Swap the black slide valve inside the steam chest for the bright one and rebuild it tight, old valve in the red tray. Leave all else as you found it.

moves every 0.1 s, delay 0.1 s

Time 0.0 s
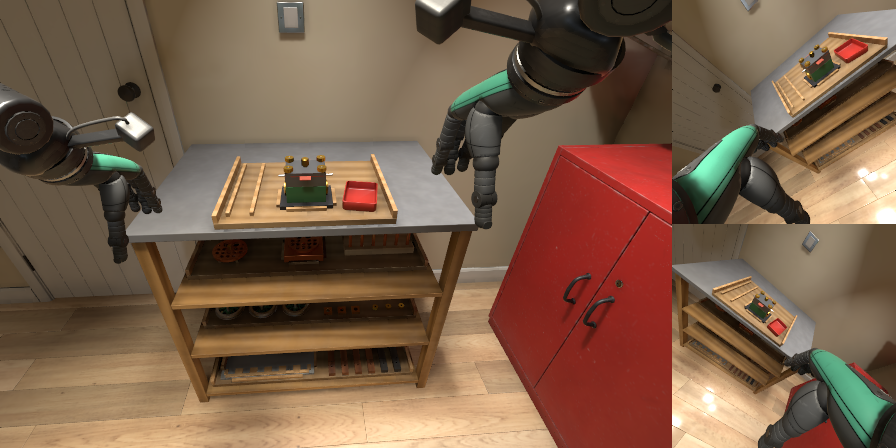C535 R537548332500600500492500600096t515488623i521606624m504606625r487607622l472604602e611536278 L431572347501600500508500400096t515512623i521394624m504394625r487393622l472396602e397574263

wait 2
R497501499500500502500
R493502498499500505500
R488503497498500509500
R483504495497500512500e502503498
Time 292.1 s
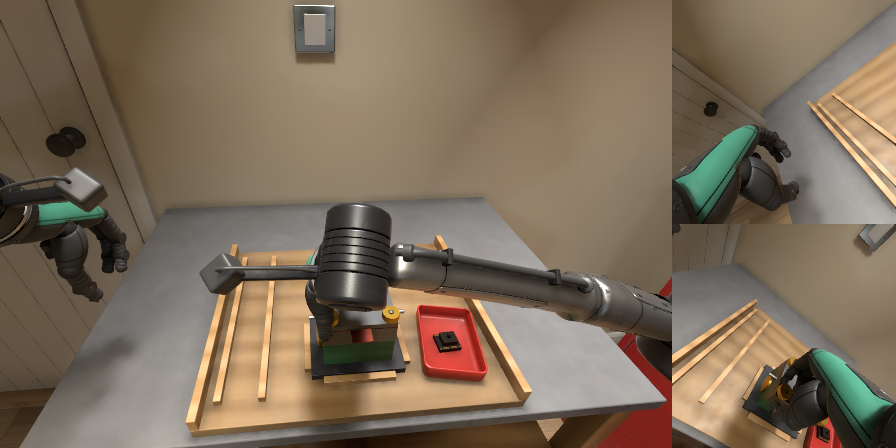C535 R502591321500600500490500600016t516527624i515572626m506543574r490540566l479539560e589562291 L429577327500600500510500400035t515478625i524428626m507428626r490459566l479461559e377551239

R511500518i500493499e509494497
R498499528i500494499
R486500513i500498500
R478500499i500501500
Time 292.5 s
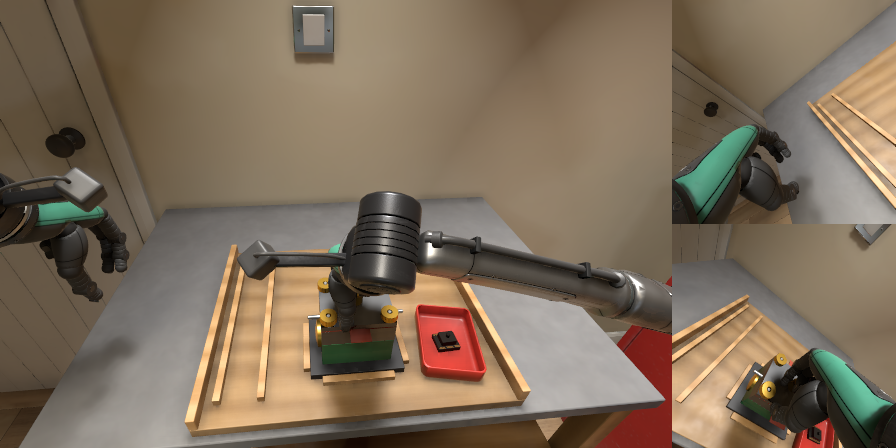C535 R504591327500600500491500600014t515526624i515567625m506543574r490540566l479539560e589561292 L429577327500600500510500400035t515478625i524428626m507428626r490459566l479461559e376551239

R476500504i500501500
R479499502t506504500
R488499482t507510500
R502500473t504510499
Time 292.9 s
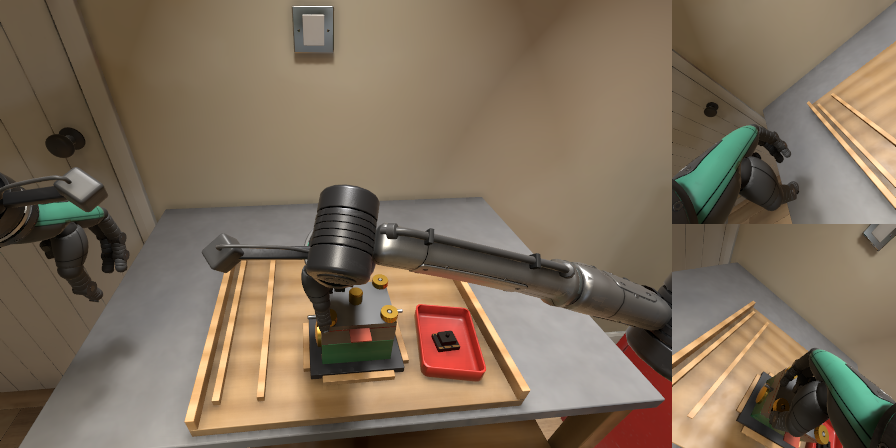C535 R497591327500600500490500600022t514519625i515568625m506543574r490540566l479539560e582562295 L429577327500600500510500400035t515478625i524428626m507428626r490459566l479461559e376551240

R514500487t501503500
R522500500t499499500e521496492
R525500495
R521500497
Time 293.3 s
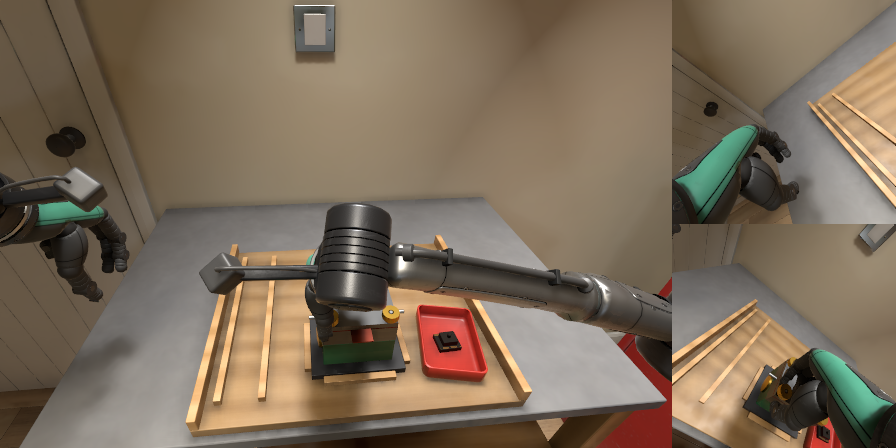C535 R502591321500600500491500600016t516527625i515572626m506543574r490540566l479539560e589562292 L429577327500600500510500400035t515478625i524428626m507428626r490459566l479461559e377551239

R510500518i500493499
R497499528i500494499
R486500513i500499500
R483500496
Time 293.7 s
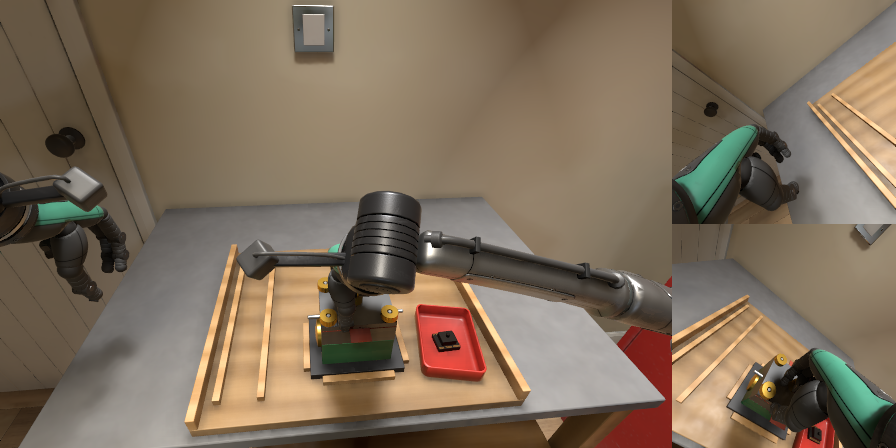C535 R504591327500600500491500600014t515526625i515567625m506543574r490540566l479539560e589561292 L429577327500600500510500400035t515478625i524428626m507428626r490459566l479461559e376551239

hold
R496499497
Rt504504499
Rt504504499
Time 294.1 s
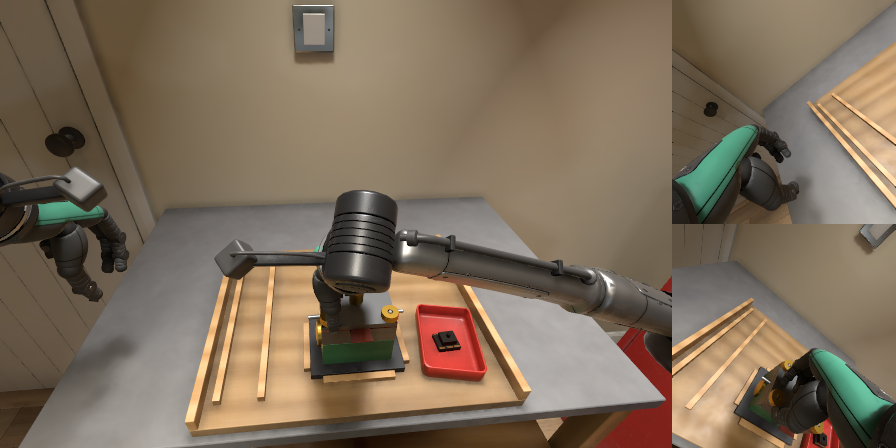C535 R501591325500600500490500600017t513523625i515568625m506543574r490540566l479539560e587562293 L429577327500600500510500400035t515478625i524428626m507428626r490459566l479461559e377551239

R495500504t504505499
R486499511
R483499506
R490500485t502509499e491499503
